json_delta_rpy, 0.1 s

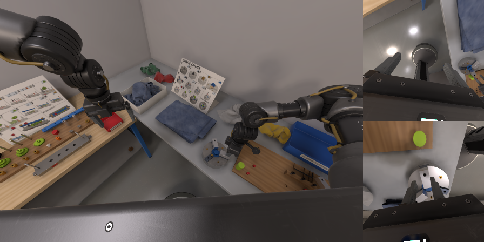R 375 -279 130, 0 0 -100, -86 50 0, 34. L 431 239 369, 0 0 -100, 22 -97 0, 110. Base. Camera 124 -3 761, 60 -3 -80, -6 -100 0

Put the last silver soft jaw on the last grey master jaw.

{"right": {"position": {"x": 1.3, "y": -15.0, "z": 2.5}, "rotation": {"roll": 0.0, "pitch": -0.1, "yaw": -1.5}}}
